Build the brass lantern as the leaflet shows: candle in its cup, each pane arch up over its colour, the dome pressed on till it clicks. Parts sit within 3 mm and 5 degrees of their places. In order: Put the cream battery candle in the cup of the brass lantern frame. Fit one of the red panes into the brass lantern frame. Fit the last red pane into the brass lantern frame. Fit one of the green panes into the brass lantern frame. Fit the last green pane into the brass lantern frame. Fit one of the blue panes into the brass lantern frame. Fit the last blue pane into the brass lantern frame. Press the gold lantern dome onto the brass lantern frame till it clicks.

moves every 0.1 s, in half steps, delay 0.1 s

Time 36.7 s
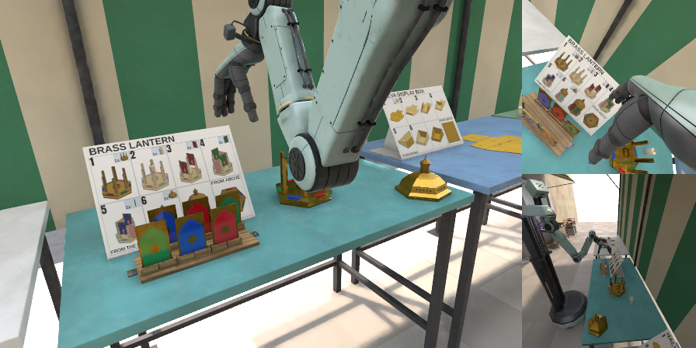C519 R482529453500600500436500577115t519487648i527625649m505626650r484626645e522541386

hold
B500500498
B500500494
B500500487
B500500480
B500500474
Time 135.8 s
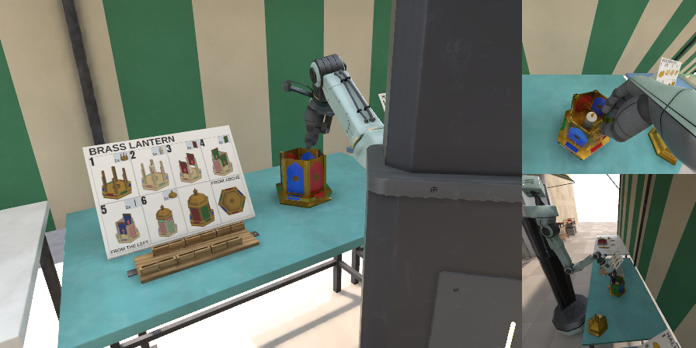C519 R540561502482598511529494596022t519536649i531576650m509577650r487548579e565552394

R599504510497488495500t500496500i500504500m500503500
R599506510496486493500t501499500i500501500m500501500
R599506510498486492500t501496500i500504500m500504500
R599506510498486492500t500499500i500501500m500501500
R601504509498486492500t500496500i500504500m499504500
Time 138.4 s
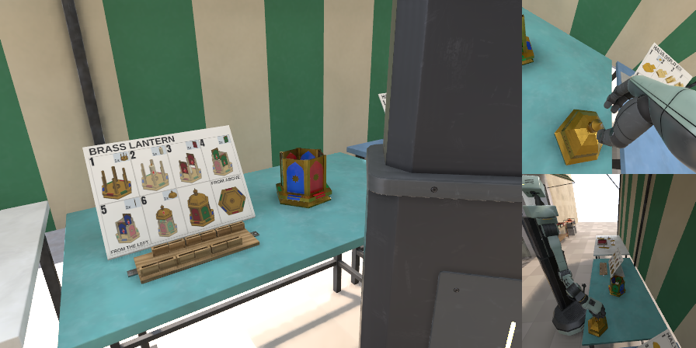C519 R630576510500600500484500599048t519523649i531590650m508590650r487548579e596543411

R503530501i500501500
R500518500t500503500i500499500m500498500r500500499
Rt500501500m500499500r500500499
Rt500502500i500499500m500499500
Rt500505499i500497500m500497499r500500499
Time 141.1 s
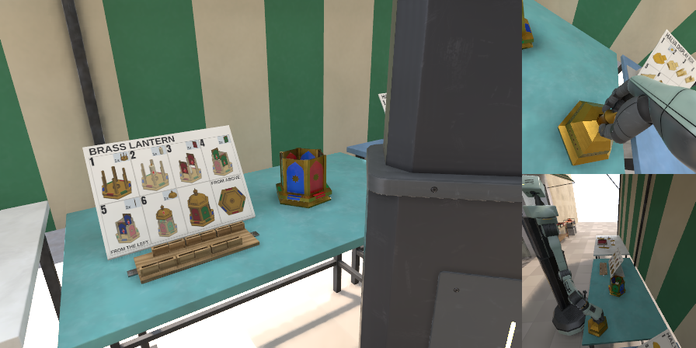C519 R630590510500600500484500599021t520534649i531576650m508574650r487548580e594544409

Rt500499500i500496500m500501499
Ri500495500
Rt501513497i499495498m500492498r500500499
Rt502525492i498491496m499487495r500500496
Rt501518495i499494497m500491497
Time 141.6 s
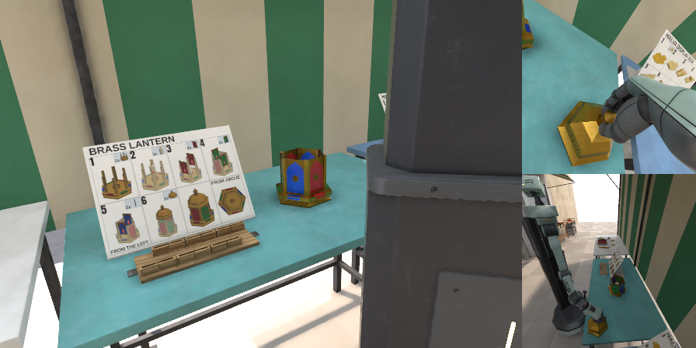C519 R630590510500600500484500599017t520536648i531573649m508572649r487549578e594544409

Rt502519494i499492497m499491496r500500496
R500494500t502524492i498489496m500488495r500500497
R500472500r500500497
R496444500r500500497
R476420502t502526491i498488496m499487494r500501497
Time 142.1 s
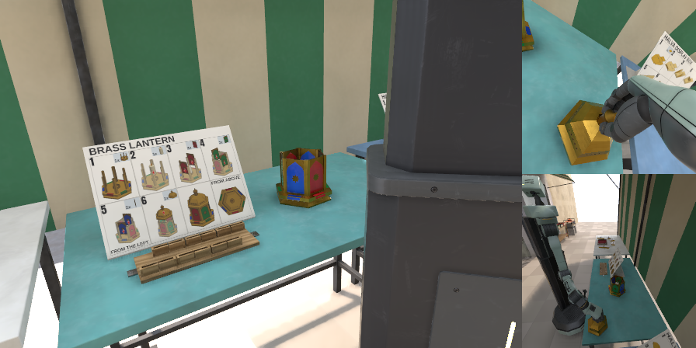C519 R630584509500600500484500599017t520537648i531573649m509572649r487549573e594544409

R454414503500502500500t503529489i498486495m499485493r500501497
R434420504t503532487i498484494m498483492r500501497
R418430504t503534486r500501497
R411436503i497484494m499482492
R409440504498502501500t503533487r500502498
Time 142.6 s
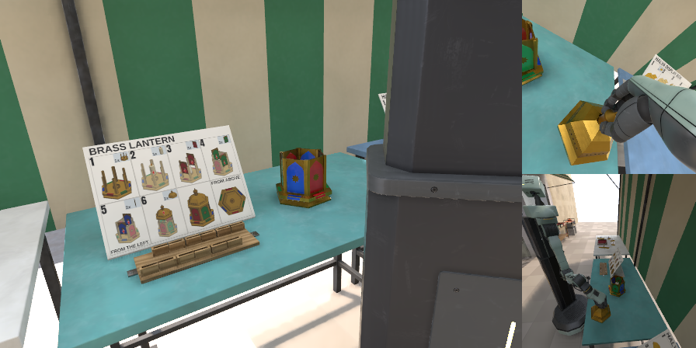C519 R611563510500600501485499599015t520538648i532573649m507572649r487550568e588545411

R407444505
R404448504
R402452503
R400456504500502500500
R400460504
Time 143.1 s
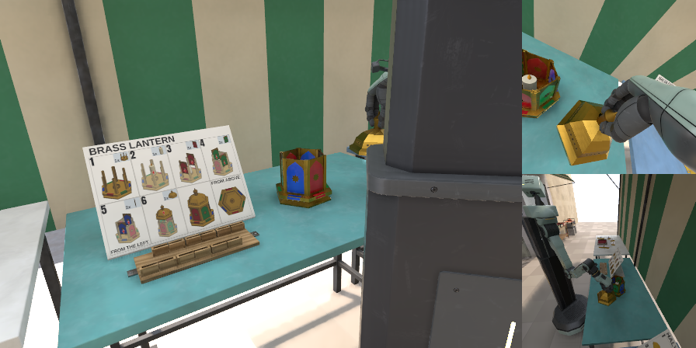C519 R584549511501600500487500599016t520538648i531573649m509572650r487552567e579544415

R400464504
R398468505
R395474505499502503500
R395480505
R395484505
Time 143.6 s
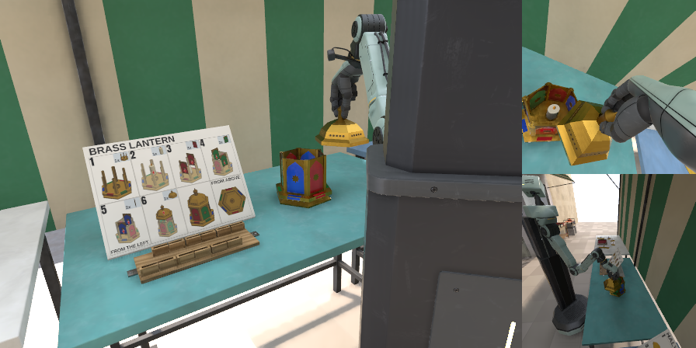C519 R556541513500600500488500599016t520538648i531573649m509572650r487552567e567542420

R395490505
R395496505
R411512503501502502500
R433530502m498481491
R466540500
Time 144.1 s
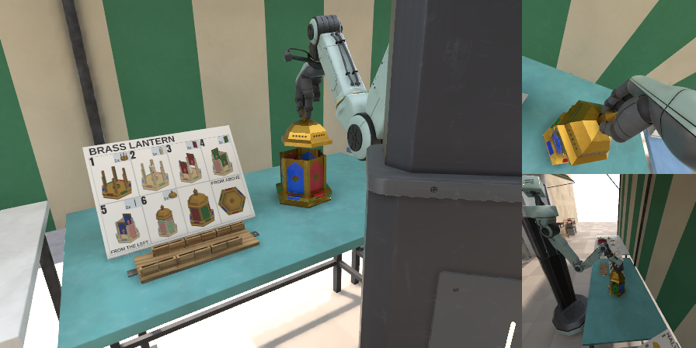C519 R530543514500600500489500599015t520538648i531573649m508572650r487552567e556541421

R490540499
R502524499
hold
R502500499
hold
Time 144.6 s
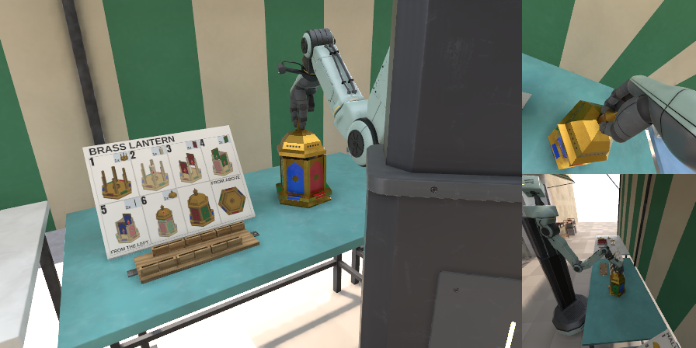C519 R528549514499600500489500599015t520538648i531573649m507572650r487552567e556542418

hold
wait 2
R501502502503496496500
R504506503505494493500
R503510501503496494500
R500512500
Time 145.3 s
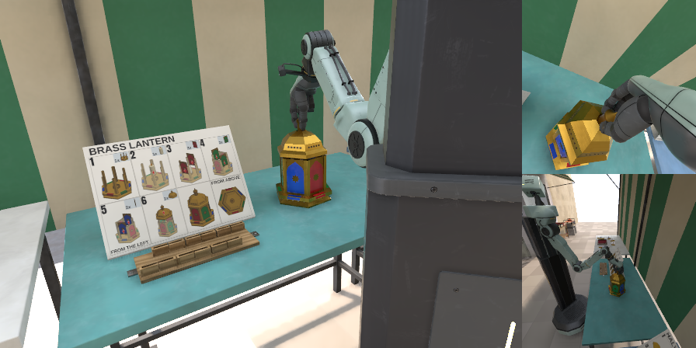C519 R529550514503600502487498599015t520538648i531573649m507572650r487552567e557543416

R500514500
R500516500
R500518500
R500520500
R500526500t502533487i497485495m500482490
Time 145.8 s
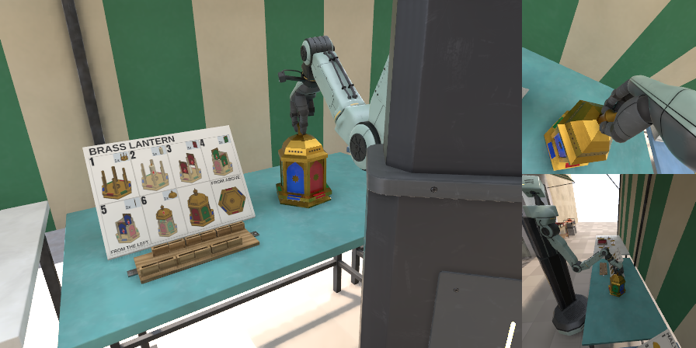C519 R529553514503600503486497599015t520538648i531572649m507571649r487552567e557544415

R500530500
R500530500t504534486m500484492
hold
hold
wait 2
R499516503
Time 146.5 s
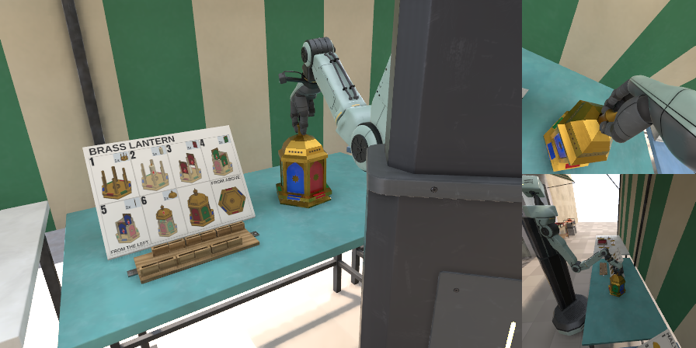C519 R529553514503600504486496599015t520538648i531572649m507572649r487552567e557544414

R499508503t502526491i498488496m500488495
R499506503t501509498i499496499m500495499
Rt500500499i500501500m500500499
Rt500500499m500501500
R500506500t500500499i500501500
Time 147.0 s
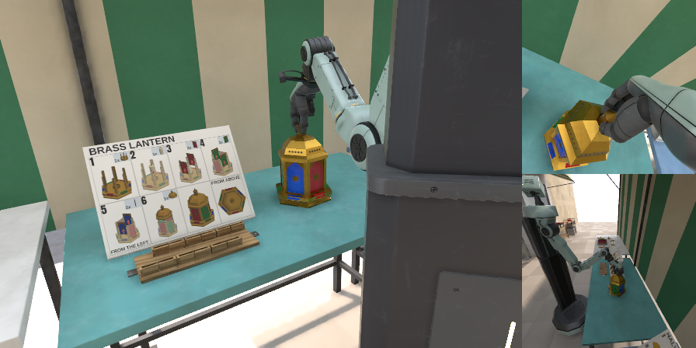C519 R529553515503600503486498599019t520536648i531574650m507573649r487552567e557544415

Ri500501500m500501500
Rt500498500i500503500m500503500
Rt500494501i500508500m500509500r500498503
Rt500489501i500511500m501514500r500497507
Ri500510500r500497509
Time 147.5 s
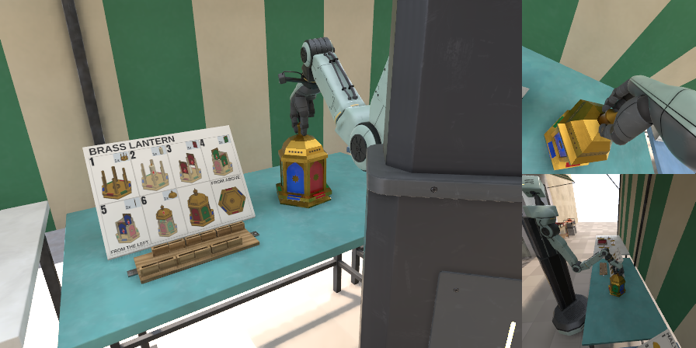C519 R529554514503600502486498599033t520530648i531581650m507582649r487550570e557544415

Rr500498507
Rt500498500r500500505
R500496500r500500503
R500478500t500499500i500502500m500501500r500500503
R500456500t500498500
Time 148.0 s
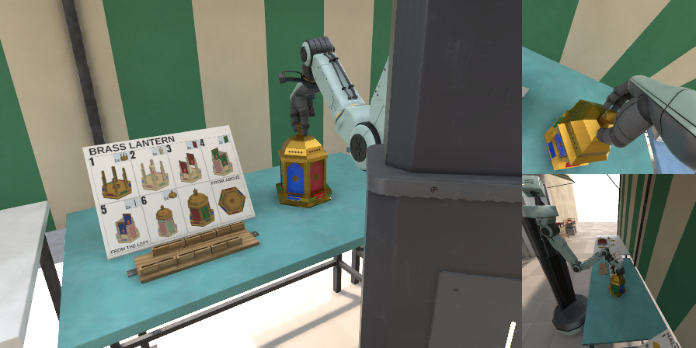C519 R529552515503600503486498599045t520524649i531587650m508588649r487548579e557543416

R499436498t500496500i500504500m500504500
R500422496t500498500i500502500m500502500
R505422484t500496500i500505500m500505500
R507432471t500499500i500502500m500501500
R508452468t500495500i500504500m500504500
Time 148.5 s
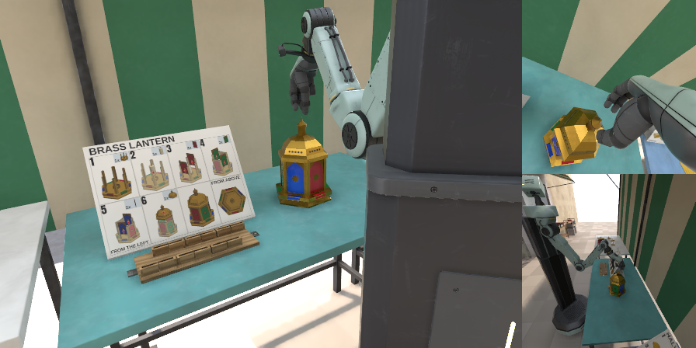C519 R530533511503600503486497599054t520520649i531593650m508593649r487548580e554539424

R505472472
R502490483t500497500
hold
hold
hold
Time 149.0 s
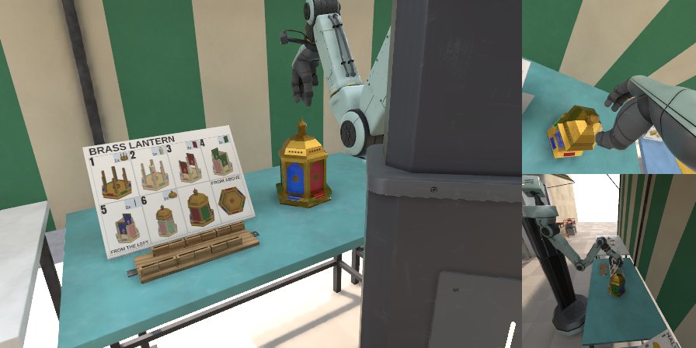C519 R531529507503600503486498599060t519517649i531595650m508595649r487548580e554538424

hold
hold
hold
hold
hold
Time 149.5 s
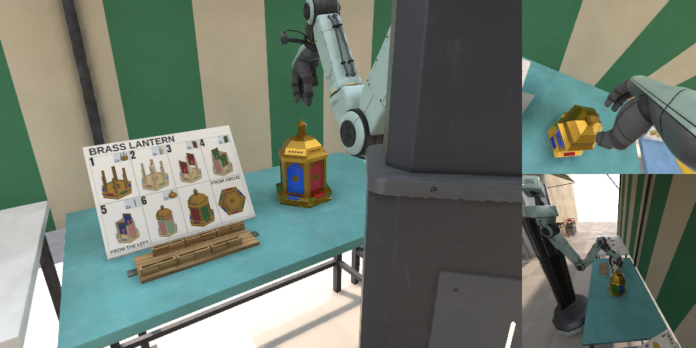C519 R531529507503600502486498599060t519517649i531595650m508595649r487548580e554538424

hold
hold
hold
hold
hold
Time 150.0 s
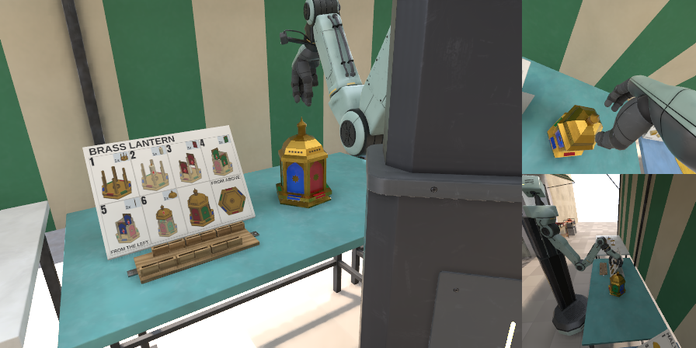C519 R531529507503600502486498599060t519517649i531595650m508595649r487548580e554538424

done
